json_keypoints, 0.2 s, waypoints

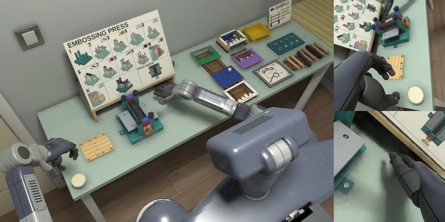R 639 -147 16, 0 0 -100, 100 0 0, 30, tips 55 104 74, 27 144 97, 4 154 102, -17 145 97, -40 122 85. L 482 357 202, 0 0 -100, -50 87 0, 33, tips 15 -23 124, 24 -71 126, 6 -71 126, -10 -40 66, -22 -39 59. Base. Camera -83 301 1124, 50 -30 -81, -52 -86 0
{"right": {"points": [638.9, -146.6, 136.4, 613.7, -146.8, 16.4, 663.7, -146.9, 16.3], "thumb": [55.3, 103.7, 74.1], "index": [26.9, 143.8, 96.6], "middle": [4.2, 153.5, 102.0], "ring": [-17.3, 144.6, 97.4], "little": [-40.1, 122.5, 85.3]}, "left": {"points": [482.5, 357.4, 322.0, 469.1, 380.0, 202.0, 495.5, 334.2, 202.1], "thumb": [15.1, -23.1, 124.0], "index": [24.1, -70.9, 125.5], "middle": [5.9, -71.2, 125.7], "ring": [-9.8, -40.0, 65.9], "little": [-21.5, -39.5, 59.3]}, "base": [0.0, 0.0, 0.000]}

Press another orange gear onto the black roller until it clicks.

{"right": {"points": [634.6, -146.0, 124.4, 609.5, -146.5, 4.5, 658.9, -146.4, 4.3], "thumb": [56.1, 103.5, 74.6], "index": [27.0, 143.0, 97.2], "middle": [4.4, 153.3, 101.4], "ring": [-17.3, 144.7, 97.3], "little": [-40.1, 122.6, 85.2]}, "left": {"points": [483.3, 357.6, 321.5, 469.8, 381.1, 201.5, 496.3, 333.8, 201.5], "thumb": [15.4, -22.7, 124.0], "index": [24.6, -70.8, 125.5], "middle": [5.9, -71.1, 125.7], "ring": [-9.9, -39.9, 65.8], "little": [-21.2, -39.4, 59.0]}, "base": [0.3, 0.8, 0.000]}
